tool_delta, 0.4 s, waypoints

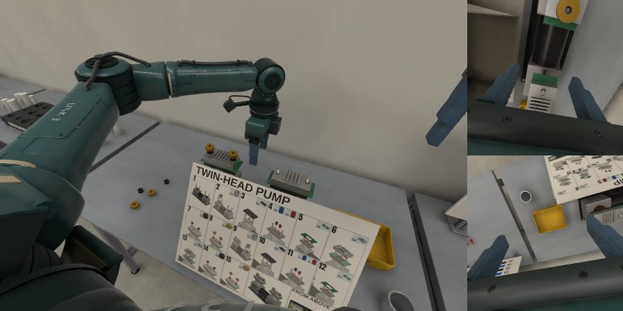R 294 133 170, 0 100 0, -88 0 48, 110. L 70 356 438, -1 100 0, 43 1 90, 71. Base. Head 29 40. Camera 611, 0 64 76, 100 0 0

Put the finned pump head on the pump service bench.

R500500500 L409510509500500500500
